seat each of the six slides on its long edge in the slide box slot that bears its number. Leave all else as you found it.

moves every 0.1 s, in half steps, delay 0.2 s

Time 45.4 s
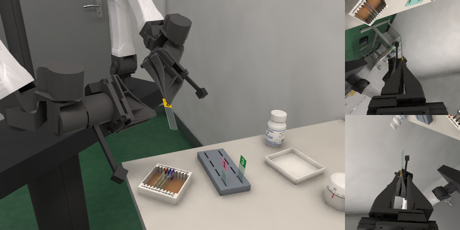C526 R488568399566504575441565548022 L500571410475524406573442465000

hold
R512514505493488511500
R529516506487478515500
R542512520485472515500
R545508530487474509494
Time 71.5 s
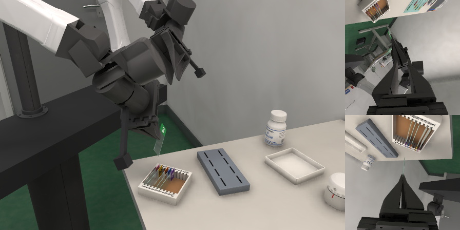C526 R495583398546565561411530535000 L503562425482529406581449469022

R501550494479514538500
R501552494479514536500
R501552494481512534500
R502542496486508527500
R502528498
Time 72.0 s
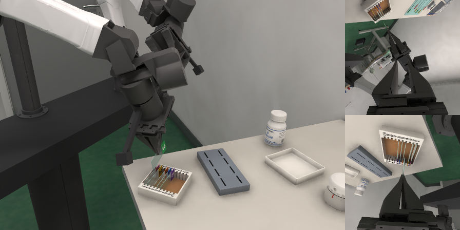C526 R495592396531583546409512540000 L503561426484530406582452470022

hold
hold
hold
R502494498508500495500
R504484496519498488500
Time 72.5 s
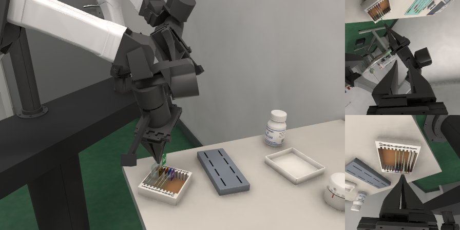C526 R496597395523589540410505542000 L503561426484530406582452470022

R502484498525496484500
R497486494525496484500
R499484494517498486500
hold
hold
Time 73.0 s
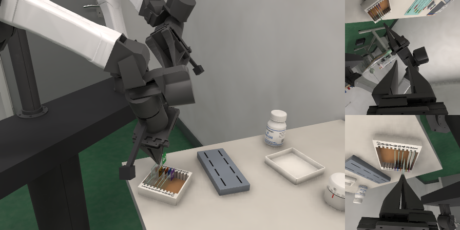C526 R496597395528581552409505542000 L503561426484530406582452470022

hold
R499514506500500500500
R495538510497500506500
R495542508497502506500
R497542510497502506500
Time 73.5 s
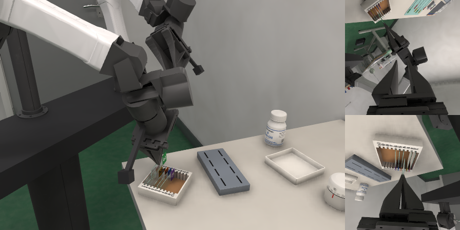C526 R495598395529580553409505542000 L503561426484530406582452470022

R495538508
R493536507
hold
hold
hold
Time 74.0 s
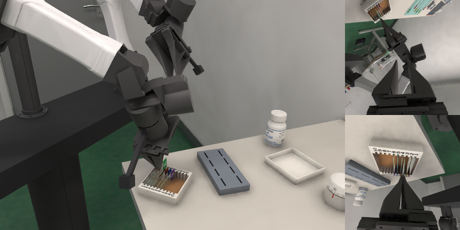C526 R495603396528581552410504543000 L503561426484530406582452470022

R496508502
R496502500
R496502500
R496502502500500502500
R500500502
hold
R500502502500500502500
R496514500500500504500
R494528503501500508500
R498536502501500506500
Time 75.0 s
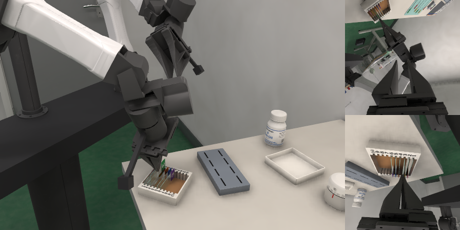C526 R495603396527581552410503543000 L503561426484530406582452470022

R506536499
R506532501
R506528501
R506520501
hold
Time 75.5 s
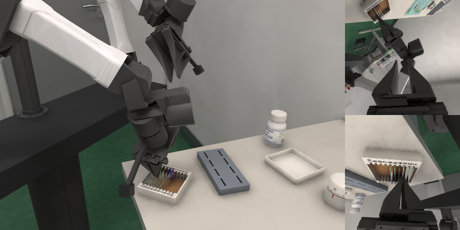C526 R495608396525582552410500543000 L503561426484530406582452470022

hold
hold
R500516500500500502510
R500516500500500502507
R500514502
R504496502500500498500
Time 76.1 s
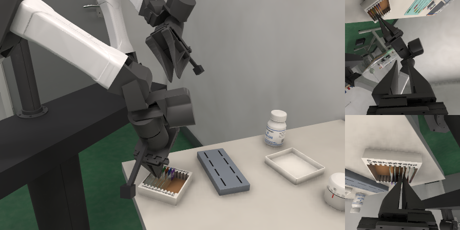C526 R495608396525582552410501543006 L503561426484530406582452470022

R506476501499500494500
R504462500
R498450500
R494432497
R491416491500500496518
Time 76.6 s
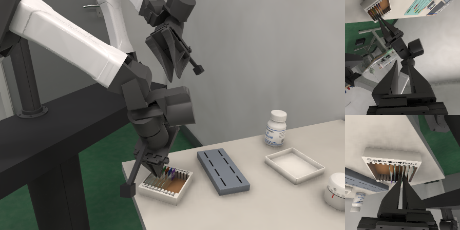C526 R495607396526581552410501543004 L503561426484530406582452470022

R467410493500500498500
R441412495500500500500
R423420495502500500500
R413434493
R421452495
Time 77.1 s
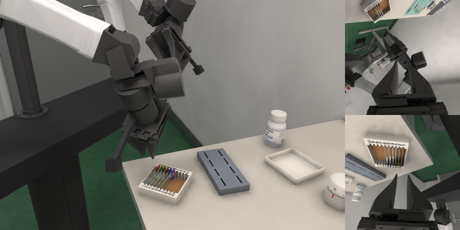C526 R488591395526582552410501543022 L503561426484530406582452470022

R435466496
R458478498
R476486500
hold
hold
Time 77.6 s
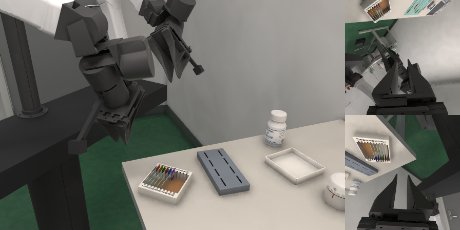C526 R475583394525582552410500543022 L503561426484530406582452470022

hold
hold
hold
hold
hold
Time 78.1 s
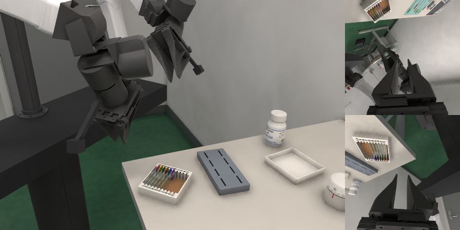C526 R475583394525582552410500543022 L503561426484530406582452470022

hold
hold
hold
hold
hold
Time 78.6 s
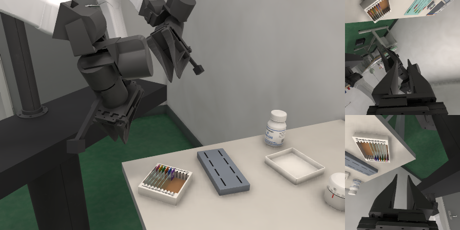C526 R475583394525582552410500543022 L503561426484530406582452470022

done
